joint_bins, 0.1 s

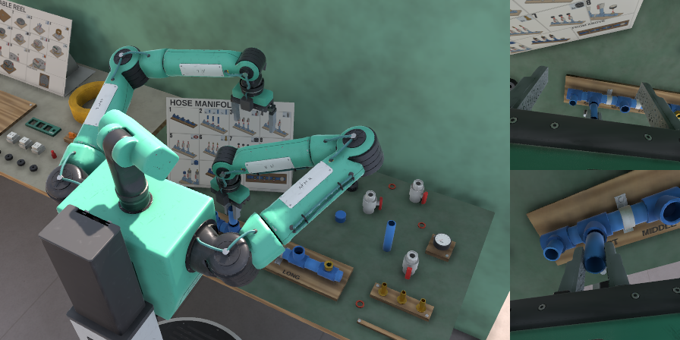R joints 112 27 -108 138 -82 70 -64, 335 -73 127, 0 1 -100, -17 -99 0, 24. L joints 109 12 -87 88 -71 98 -103, 545 -40 304, 0 0 -100, 0 -100 0, 110. Torso joints 546. Base. Camera -578 -731 1443, 59 37 -71, 49 -87 -5

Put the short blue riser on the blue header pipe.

127 127 124 128 124 125 129 0 128 128 128 128 128 128 128 255 129 128 128 128
